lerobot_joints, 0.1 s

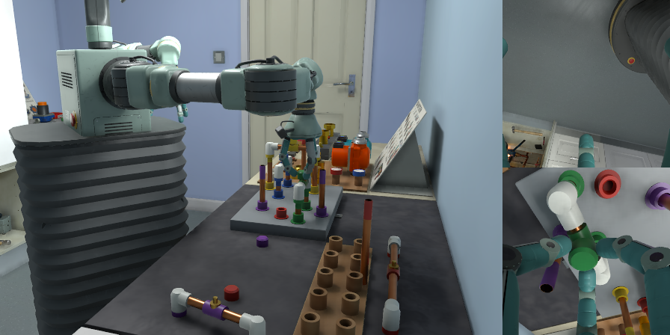R joints 93 71 -90 116 -125 111 112, 409 -376 147, 0 -1 -100, 22 97 -1, 27, tips 0 -24 145, 16 10 145, -18 12 146. L joints 112 68 -97 135 -113 115 -61, 334 301 217, 0 0 -100, 0 -100 0, 142, tips 0 82 147, 71 -41 147, -71 -41 147. Torso joints 327. Base. Camera -274 -1235 441, 51 82 -25, 85 -53 0
{"right_j1.pos": 92.5, "right_j2.pos": 70.8, "right_j3.pos": -90.5, "right_j4.pos": 116.4, "right_j5.pos": -125.4, "right_j6.pos": 111.5, "right_j7.pos": 112.2, "right_grip.pos": 19, "right_thumb_x.pos": 0.0, "right_thumb_y.pos": -24.0, "right_thumb_z.pos": 145.4, "right_index_x.pos": 16.0, "right_index_y.pos": 9.9, "right_index_z.pos": 145.4, "right_middle_x.pos": -18.4, "right_middle_y.pos": 11.8, "right_middle_z.pos": 145.6, "left_j1.pos": 112.2, "left_j2.pos": 68.0, "left_j3.pos": -97.5, "left_j4.pos": 134.8, "left_j5.pos": -113.0, "left_j6.pos": 114.6, "left_j7.pos": -61.2, "left_grip.pos": 100, "left_thumb_x.pos": 0.0, "left_thumb_y.pos": 82.0, "left_thumb_z.pos": 146.6, "left_index_x.pos": 71.1, "left_index_y.pos": -41.0, "left_index_z.pos": 146.5, "left_middle_x.pos": -71.1, "left_middle_y.pos": -41.0, "left_middle_z.pos": 146.5, "t1.pos": 326.7, "forward.pos": 0.0, "left.pos": 0.0, "turn_left.pos": 0.0}

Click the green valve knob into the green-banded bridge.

{"right_j1.pos": 96.5, "right_j2.pos": 70.5, "right_j3.pos": -89.9, "right_j4.pos": 115.9, "right_j5.pos": -124.9, "right_j6.pos": 116.5, "right_j7.pos": 109.5, "right_grip.pos": 30, "right_thumb_x.pos": 0.0, "right_thumb_y.pos": -29.7, "right_thumb_z.pos": 145.8, "right_index_x.pos": 24.5, "right_index_y.pos": 14.2, "right_index_z.pos": 145.8, "right_middle_x.pos": -25.1, "right_middle_y.pos": 14.4, "right_middle_z.pos": 146.2, "left_j1.pos": 112.1, "left_j2.pos": 68.0, "left_j3.pos": -97.5, "left_j4.pos": 134.7, "left_j5.pos": -113.0, "left_j6.pos": 114.6, "left_j7.pos": -61.2, "left_grip.pos": 100, "left_thumb_x.pos": 0.0, "left_thumb_y.pos": 82.0, "left_thumb_z.pos": 146.6, "left_index_x.pos": 71.1, "left_index_y.pos": -41.0, "left_index_z.pos": 146.5, "left_middle_x.pos": -71.1, "left_middle_y.pos": -41.0, "left_middle_z.pos": 146.5, "t1.pos": 326.7, "forward.pos": 0.0, "left.pos": 0.0, "turn_left.pos": 0.0}
